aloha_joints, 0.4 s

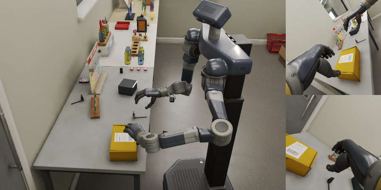R joints -20 7 -44 113 -59 -83 58, 422 18 204, 57 -5 -82, 82 -7 57, 56, tips 15 11 125, 21 82 125, 4 82 125, -13 83 121, -27 84 109. L joints 77 74 -95 74 -36 68 89, 485 296 203, 19 -46 -87, -33 80 -50, 60, tips 15 -9 125, 21 -84 126, 4 -84 125, -13 -85 122, -27 -87 109. Torso joints 632. Base. Camera 545 1393 1172, -8 -83 -55, -100 10 -1
[1.351, 1.289, -1.660, 1.285, -0.620, 1.179, 1.558, 0.63, 0.015, -0.009, 0.125, 0.021, -0.084, 0.126, 0.004, -0.084, 0.125, -0.013, -0.085, 0.122, -0.027, -0.087, 0.109, -0.342, 0.125, -0.769, 1.965, -1.038, -1.441, 1.006, 0.59, 0.015, 0.011, 0.125, 0.021, 0.082, 0.125, 0.004, 0.082, 0.125, -0.013, 0.083, 0.121, -0.027, 0.084, 0.109, 0.632, 0.000, 0.000, 0.000]

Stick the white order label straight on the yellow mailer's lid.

[1.352, 1.293, -1.658, 1.281, -0.617, 1.187, 1.558, 0.63, 0.015, -0.009, 0.125, 0.021, -0.084, 0.126, 0.004, -0.084, 0.125, -0.013, -0.085, 0.122, -0.027, -0.087, 0.109, -0.342, 0.125, -0.769, 1.965, -1.039, -1.442, 1.006, 0.59, 0.015, 0.011, 0.125, 0.021, 0.082, 0.125, 0.004, 0.082, 0.125, -0.013, 0.083, 0.121, -0.027, 0.084, 0.109, 0.632, 0.000, 0.000, 0.000]
